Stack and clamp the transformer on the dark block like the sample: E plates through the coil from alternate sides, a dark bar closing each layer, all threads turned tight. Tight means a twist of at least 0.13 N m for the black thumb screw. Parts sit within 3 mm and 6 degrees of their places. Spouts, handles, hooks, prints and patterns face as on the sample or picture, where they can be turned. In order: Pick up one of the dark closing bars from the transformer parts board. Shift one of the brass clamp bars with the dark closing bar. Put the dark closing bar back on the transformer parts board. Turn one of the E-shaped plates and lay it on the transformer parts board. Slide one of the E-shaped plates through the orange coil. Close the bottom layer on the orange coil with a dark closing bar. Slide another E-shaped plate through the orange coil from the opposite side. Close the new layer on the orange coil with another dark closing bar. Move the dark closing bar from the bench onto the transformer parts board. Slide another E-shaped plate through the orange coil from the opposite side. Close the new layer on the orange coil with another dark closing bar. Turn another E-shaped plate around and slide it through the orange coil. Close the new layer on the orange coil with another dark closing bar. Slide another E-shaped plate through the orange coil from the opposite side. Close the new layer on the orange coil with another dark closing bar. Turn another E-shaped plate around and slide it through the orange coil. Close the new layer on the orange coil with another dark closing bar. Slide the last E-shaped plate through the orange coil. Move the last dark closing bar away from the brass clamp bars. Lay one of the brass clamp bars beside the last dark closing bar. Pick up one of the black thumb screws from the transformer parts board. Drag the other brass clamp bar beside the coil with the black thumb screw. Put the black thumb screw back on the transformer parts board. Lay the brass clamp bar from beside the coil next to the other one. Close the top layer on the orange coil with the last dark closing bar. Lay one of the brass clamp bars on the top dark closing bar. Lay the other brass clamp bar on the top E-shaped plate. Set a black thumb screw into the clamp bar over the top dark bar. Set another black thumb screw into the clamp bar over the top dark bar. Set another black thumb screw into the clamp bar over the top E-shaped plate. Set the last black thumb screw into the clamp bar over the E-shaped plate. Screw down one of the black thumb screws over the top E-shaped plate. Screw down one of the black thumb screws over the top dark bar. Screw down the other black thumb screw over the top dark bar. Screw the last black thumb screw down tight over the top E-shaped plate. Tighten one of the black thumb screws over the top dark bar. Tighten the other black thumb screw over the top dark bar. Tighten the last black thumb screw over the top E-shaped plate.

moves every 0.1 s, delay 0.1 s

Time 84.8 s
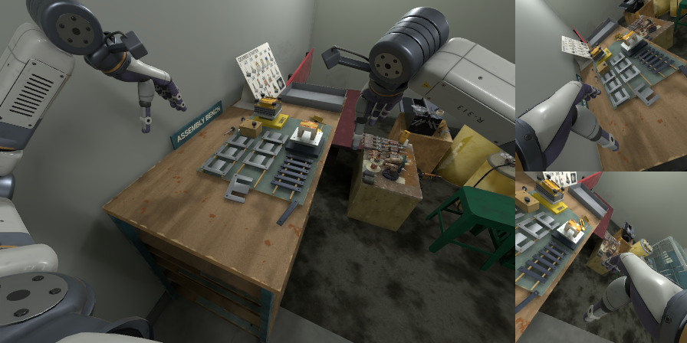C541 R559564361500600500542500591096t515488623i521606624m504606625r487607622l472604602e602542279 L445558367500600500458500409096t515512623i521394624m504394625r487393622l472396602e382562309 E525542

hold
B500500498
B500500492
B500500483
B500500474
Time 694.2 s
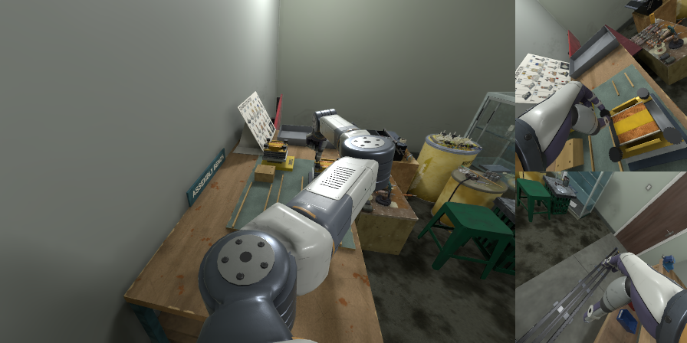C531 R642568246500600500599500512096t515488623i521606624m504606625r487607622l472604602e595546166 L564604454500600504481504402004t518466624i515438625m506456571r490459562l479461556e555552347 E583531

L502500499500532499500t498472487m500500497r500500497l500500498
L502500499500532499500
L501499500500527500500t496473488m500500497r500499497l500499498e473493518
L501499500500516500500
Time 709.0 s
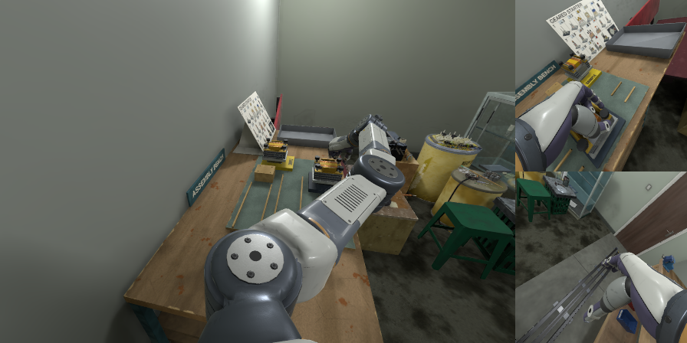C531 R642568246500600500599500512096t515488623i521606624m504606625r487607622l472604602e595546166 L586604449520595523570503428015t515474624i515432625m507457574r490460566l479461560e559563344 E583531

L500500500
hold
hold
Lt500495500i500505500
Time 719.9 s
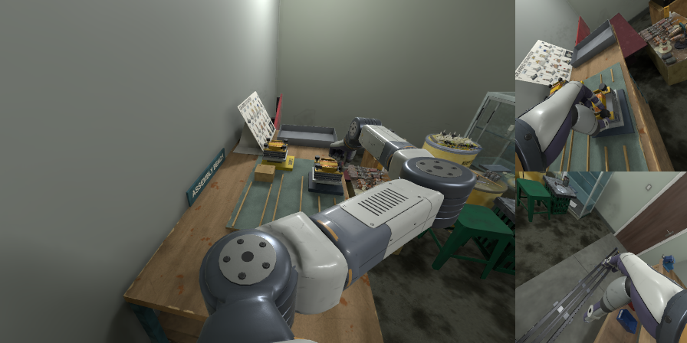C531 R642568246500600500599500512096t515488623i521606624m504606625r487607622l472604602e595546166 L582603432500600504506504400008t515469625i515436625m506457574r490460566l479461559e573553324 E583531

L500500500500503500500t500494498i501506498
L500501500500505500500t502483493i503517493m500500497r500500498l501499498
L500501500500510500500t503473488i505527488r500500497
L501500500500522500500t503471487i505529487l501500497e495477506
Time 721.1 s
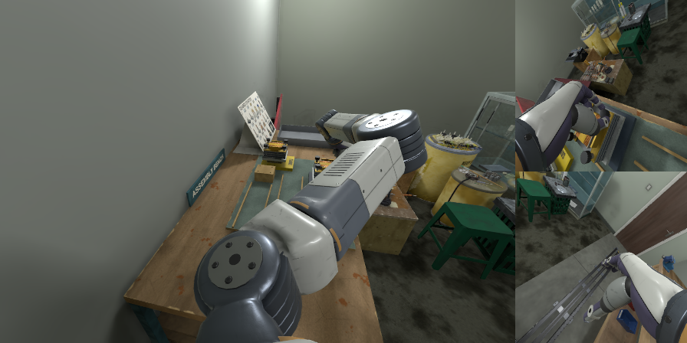C531 R642568246500600500599500512096t515488623i521606624m504606625r487607622l472604602e595546166 L583604432503600502417503444005t516467624i516438625m506456566r491460559l479460553e558538342 E583531

Lt500488496i502513496r499499499l500499499
Lm500499498r499499499
L500499498500500500500t500485495i503516495l500499499
Lt500482494i503519493r500499499
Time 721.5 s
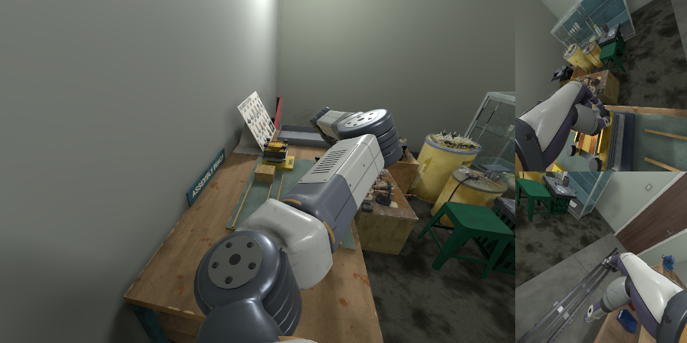C531 R642568246500600500599500512096t515488623i521606624m504606625r487607622l472604602e595546166 L582604432503600501407503463005t516467624i515438625m506456563r490458557l479459551e554540347 E583531

Lt501479492i504522491
Lt501483494i503518494
Lt500494498i501506498
L500499499t500501500i500499500r500501500
L500499499500498500500t500504500i500497500
Lt500504500i500496500
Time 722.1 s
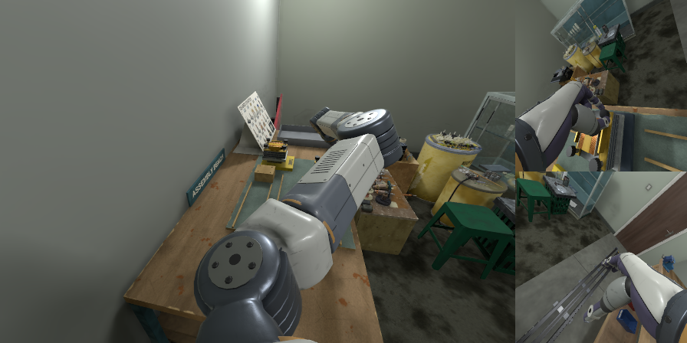C531 R642568246500600500599500512096t515488623i521606624m504606625r487607622l472604602e595546166 L583604432503600501407504463007t516468624i515437625m506455562r490458556l478459551e553540347 E583531

L500500500500498501500
L499501501500494501500t500503500m500500502r500501502l500501501
L500501501500476500500m500501506r500501506l500501503e518493480
L500501500500457500500t499502500i500499500m500500507l501503504
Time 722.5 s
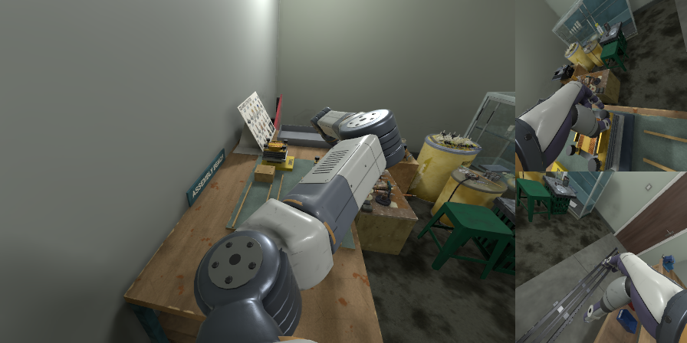C531 R642568246500600500599500512096t515488623i521606624m504606625r487607622l472604602e595546166 L583603432503600501409503459013t516472624i515433625m506455563r490459557l478459551e555539346 E583531

L501499498500450500500m500501504l501501506
L501499498501452501500m500502504r500500502l500500504e531513462
L501500500501454501500m500501504r500500502l500500503
L500500502500458501500m500501504r500500502l500500502
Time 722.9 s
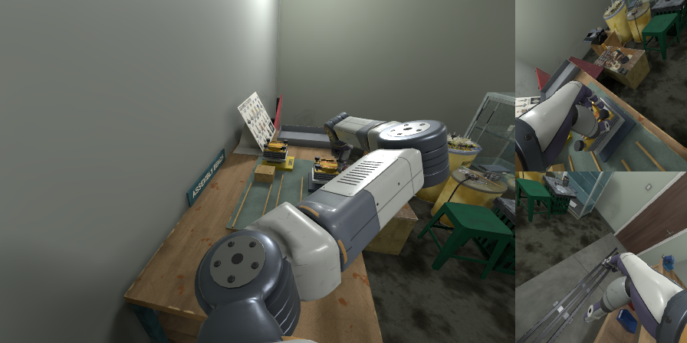C531 R642568246500600500599500512096t515488623i521606624m504606625r487607622l472604602e595546167 L583604432502600502451503413014t515473624i515432625m506457569r490460562l479461557e567541332 E583531

L500501501500460500500r500500502
L500500500501470500500m500499502r500500502l500500501
L500500500501485500500r500500502
hold
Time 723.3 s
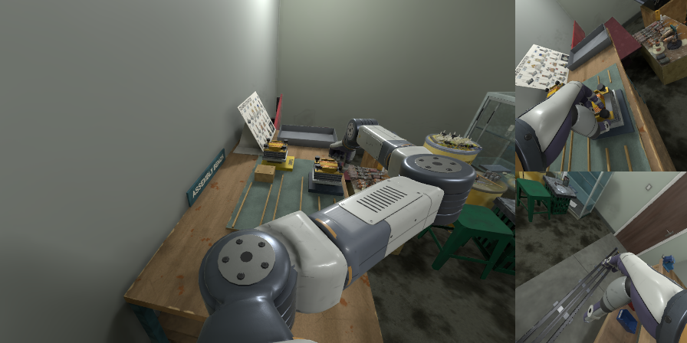C531 R642568246500600500599500512096t515488623i521606624m504606625r487607622l472604602e595546166 L583604432500600503503503400014t515473624i515432625m506458573r490460565l478461559e573553324 E583531

hold
hold
L500500500500501500500t500497500i500504500
hold
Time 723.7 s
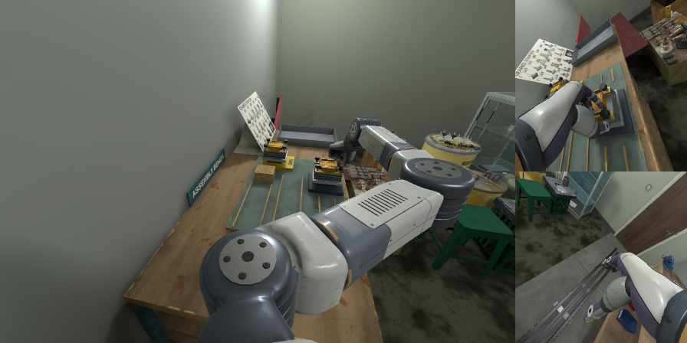C531 R642568246500600500599500512096t515488623i521606624m504606625r487607622l472604602e595546166 L583604432500600504507504400014t515473624i515432625m506457574r490460566l478461559e573554324 E583531

L501500499500501500500t500497500i500504500
L500500500500502500500t500497500i500505500
L500500500
L500500500500502500500t500497501i500499500
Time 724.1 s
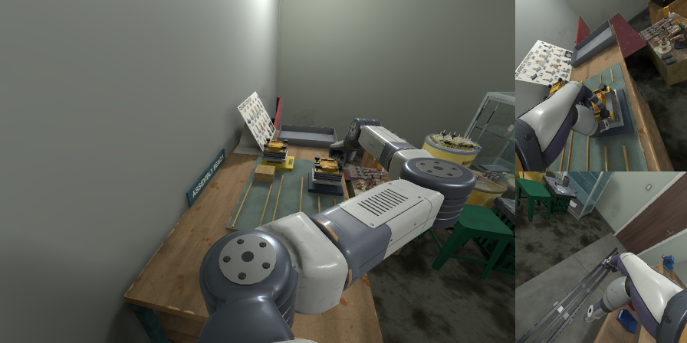C531 R642568246500600500599500512096t515488623i521606624m504606625r487607622l472604602e595546166 L583604432500600504505504400009t515470624i515436626m506457574r490460566l478461559e573553324 E583531

L500500500500506500500e499491501
L500500500500511500500t500496499i501508498
L500500500500522500500t501485494i503520494m500500497r500500497l501500498
L500500500500533500500t503476490i505528489
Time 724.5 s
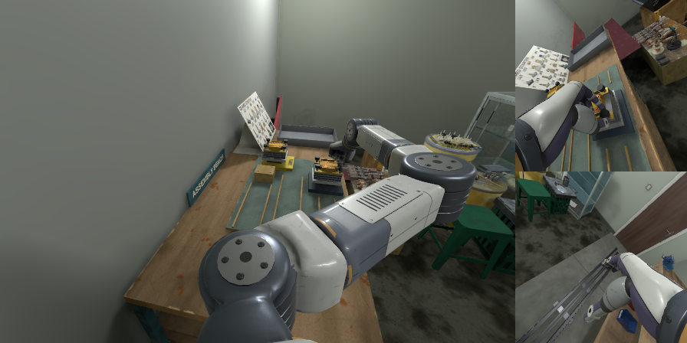C531 R642568246500600500599500512096t515488623i521606624m504606625r487607622l472604602e595546166 L583604432500600503497503400007t515468625i515436625m506456574r490460566l478461559e573550325 E583531

L499500500500538500500t502475489i505528488m500500497r500500497l501499497
L500500499500540500500m500500497r500500497e478473525
L500499499500541500500t500474489i506529487m500500497r500500497l500500498
L501499499500540500500i506530486m500500497r500500497l500500498
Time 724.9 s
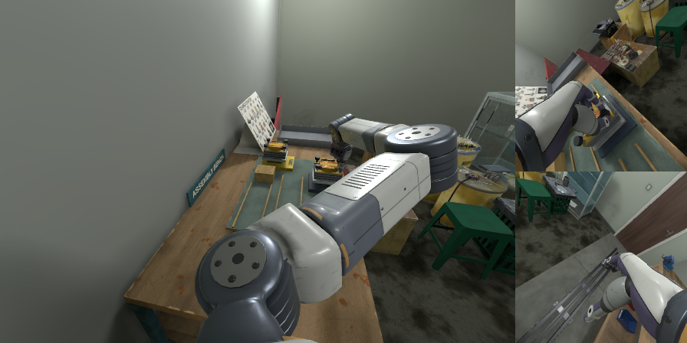C531 R642568246500600500599500512096t515488623i521606624m504606625r487607622l472604602e595546166 L582604432502600503449503414004t518466623i515438625m506456571r490460562l479460556e566539332 E583531

L501499499500540500500m500500497r500500497l500500498
L500499499500537500500m500500497l500499498e471504532
L500499498499525500500t499474488m500500497r500499497l500499498
L500499498
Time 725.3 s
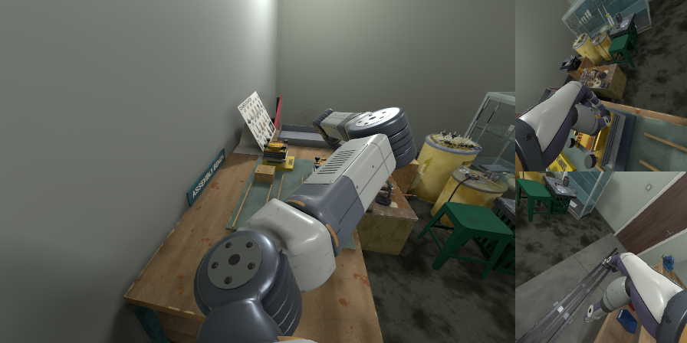C531 R642568246500600500599500512096t515488623i521606624m504606625r487607622l472604602e595546166 L582604432503600502411503454004t519466624i515439625m507456567r491460559l479460554e555538344 E583531

L500499497500502500500t497474489m500500497l500499498
Lm500499498r499499499
hold
Lt497480492i504523490
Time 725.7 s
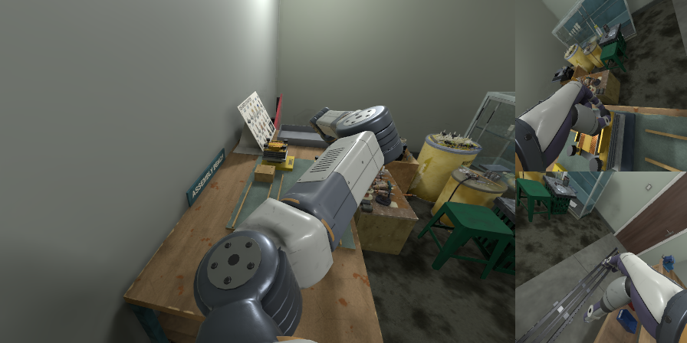C531 R642568246500600500599500512096t515488623i521606624m504606625r487607622l472604602e595546166 L582604432503600502407504462004t519466624i515439625m507456563r490459557l478459551e553538347 E583531

Lt499493498i502508498r501500500
Lt500501500i500499500m500501501
Lt500503500i500497500
L501500498t500505500i500496500
L500500500500499501500t498506500i500495499m500500502r499500503l500501501
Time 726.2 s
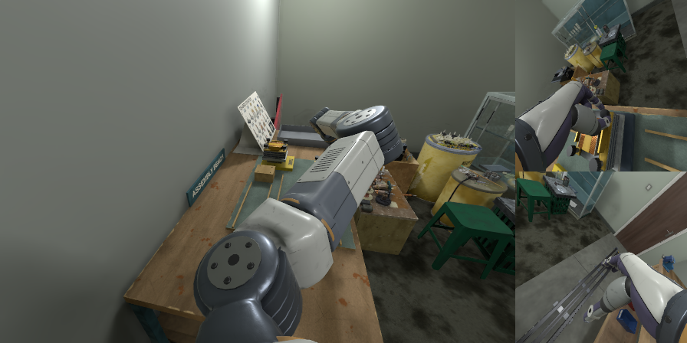C531 R642568246500600500599500512096t515488623i521606624m504606625r487607622l472604602e595546166 L583603432504600502407504463007t519468624i515436626m507456564r491459557l478458551e553538347 E583531

Lt497505501i500497500m500500507r499501504l500502505
L499501501500498500500m500501507r499501507l500501504
L500501500500494500500t498501500m500500506l500501503
L500500499499476500500t499500500m499500504r500500504l501502503
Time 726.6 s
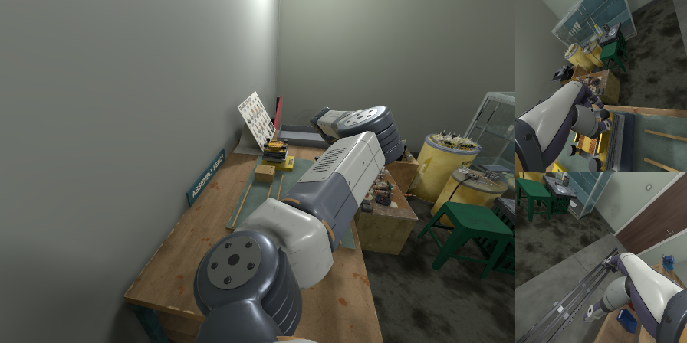C531 R642568246500600500599500512096t515488623i521606624m504606625r487607622l472604602e595546166 L582604432503600502408503461015t516474624i515432625m507457570r490460561l478460555e553538346 E583531

L501499499500457500500l501501503e532495465
L501499499500450501500m500500502r500500502
L501499499500453501500
L500500500501457501500l500500501e525520471
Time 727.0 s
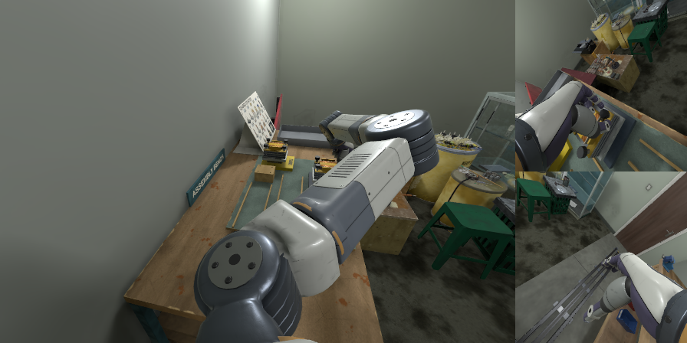C531 R642568246500600500599500512096t515488623i521606624m504606625r487607622l472604602e595546167 L583603432502600502438503422015t516474624i515432626m506457573r490460565l479461558e564538335 E583531

L500501501501459500500l500500501
L500500501501460500500l500500501
L500500500500469501500
L501500500500484501500
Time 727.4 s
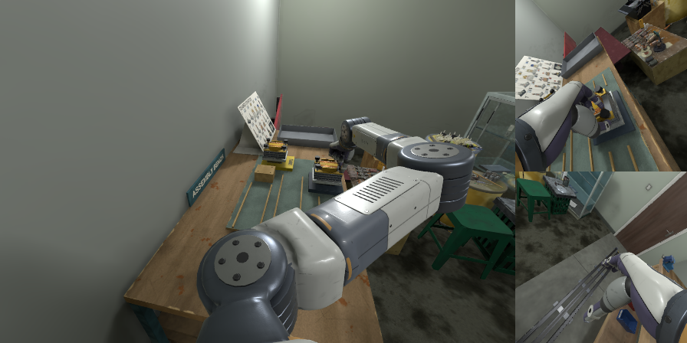C531 R642568246500600500599500512096t515488623i521606624m504606625r487607622l472604602e595546166 L582603432501600503493503400015t516474624i515432626m507457574r490460566l479461559e572548325 E583531

hold
hold
hold
L500500500t500495500i500505500
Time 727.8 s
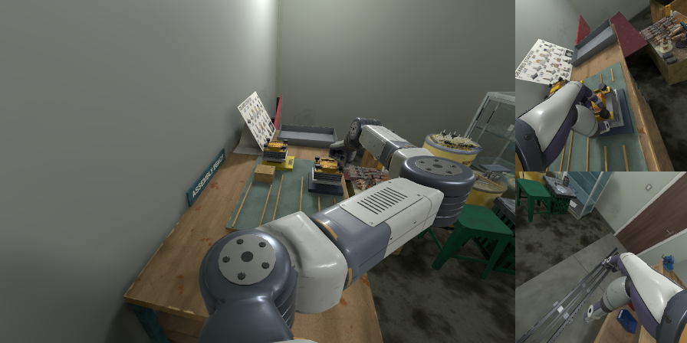C531 R642568246500600500599500512096t515488623i521606624m504606625r487607622l472604602e595546166 L583604432499600503507503400015t516474624i515432625m507457574r490460566l479461559e573553324 E583531

L500500500500501500500
Lt499495500i500505500
L500500500500501499500t499496500i500506500
L500500500500502499500t500496500i500502500
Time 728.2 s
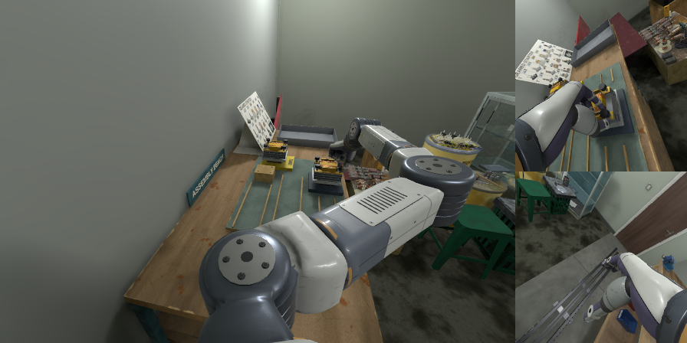C531 R642568246500600500599500512096t515488623i521606624m504606625r487607622l472604602e595546166 L582604432499600503506503400008t515470624i515436626m507457574r490460566l479461559e573552325 E583531

L500500500500503500500t500498500i500501500
L500501500500506501500t501489497i502513496m500500499r500500499l500500499
L500501500500510500500t502478492i504524491m500500497r500500497l501499498
L500500500500518500500t503470487i506532485l501499497e495478505
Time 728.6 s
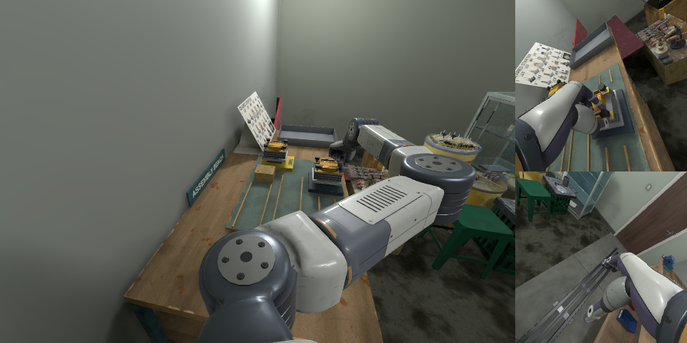C531 R642568246500600500599500512096t515488623i521606624m504606625r487607622l472604602e595546166 L583604432500600503501503400006t515468625i515437626m507457574r490460566l479461559e573551325 E583531

L500500500500526500500m500500497r500500497
L500500499500531500500t501470487i506532485m500500497r500500497l500500498
L501500500500532500500m500500497l500500498
L502500499500532500500t498471487m500500497r500500497l500500498
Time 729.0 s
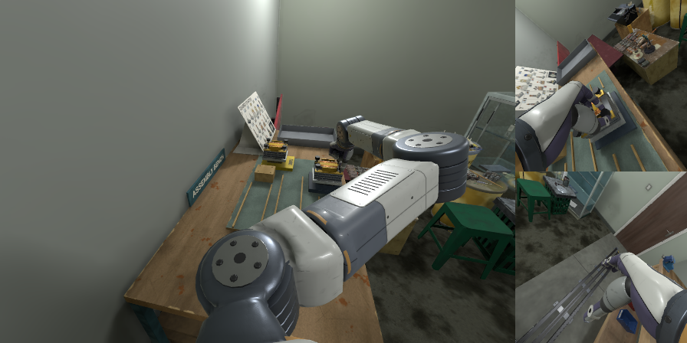C531 R642568246500600500599500512096t515488623i521606624m504606625r487607622l472604602e595546166 L582604432501600503469503405004t519466624i515438626m507457570r490460562l479460556e570541328 E583531

L502500499500530499500
L502500499500520499500t495472487m500500497r500499497l500499498
hold
Lt492472487m500500497r500499497l500499498
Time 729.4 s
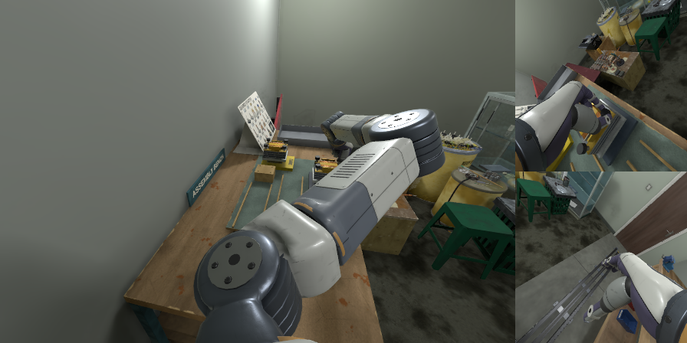C531 R642568246500600500599500512096t515488623i521606624m504606625r487607622l472604602e595546166 L582604432502600503436504423003t522465624i515439626m507456567r490460559l479460554e563536335 E583531

hold
L502499498500503500500
L502499498499510500500t492472487i506532484m500499498r500499499l500499499
L502500498499517500500
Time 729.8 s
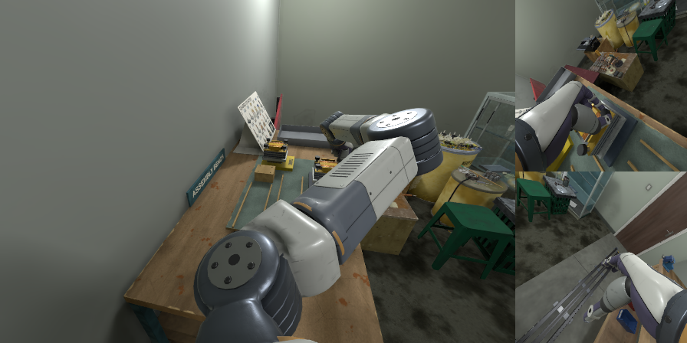C531 R642568246500600500599500512096t515488623i521606624m504606625r487607622l472604602e595546166 L582604432503600503434504425003t522465624i515438626m507456564r490459557l478459552e563536336 E583531

L502500498500521500500t491473488i506533484r500498499
L502499498500521500500e484499518
L502499498500514501500
hold
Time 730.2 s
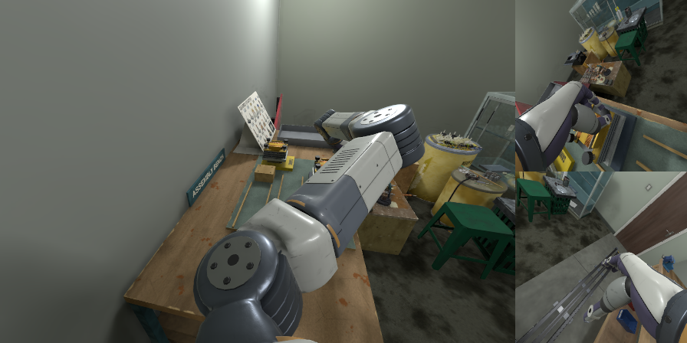C531 R642568246500600500599500512096t515488623i521606624m504606625r487607622l472604602e595546166 L582604432503600502417504444004t521465624i515438626m507455563r490457556l478458551e557536342 E583531

L501499498499502500500t490472487
hold
hold
L501500498500509500500
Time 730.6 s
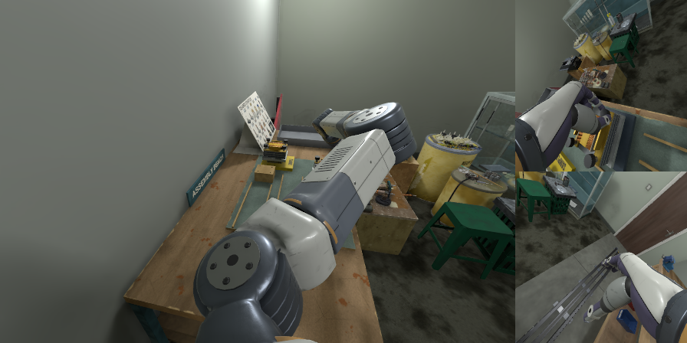C531 R642568246500600500599500512096t515488623i521606624m504606625r487607622l472604602e595546166 L582604432503600502415504448004t520465624i515438626m507455563r490457556l478458551e556536343 E583531

L501500498500517501500
L501499499500514501500
Lt490473487i506534483
hold
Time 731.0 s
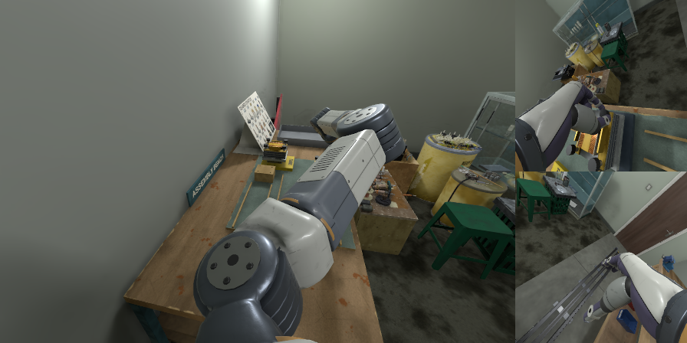C531 R642568246500600500599500512096t515488623i521606624m504606625r487607622l472604602e595546166 L583604432503600501408503462004t518466624i516439626m507455563r490457556l478458551e553537346 E583531

hold
L498500502t496478491i503524489
L497500502500499500500t498492498i501508498
Lt501501500i499498500
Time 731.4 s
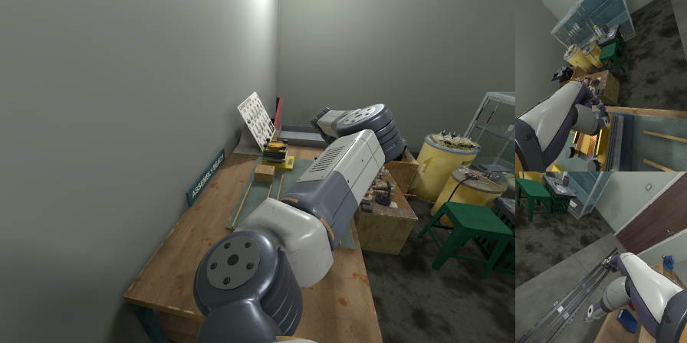C531 R642568246500600500599500512096t515488623i521606624m504606625r487607622l472604602e595546166 L583604432503600501407504463004t516467624i518442625m507455563r490457556l478458551e553538347 E583531

Lt501503500i498494501
L497500504500498501500t501505500i499493500
L497500503500494501500t499507500i498491500m500501505r500502504l501502502
L499501500500476501500t499505500i498493499m500502507l500501503
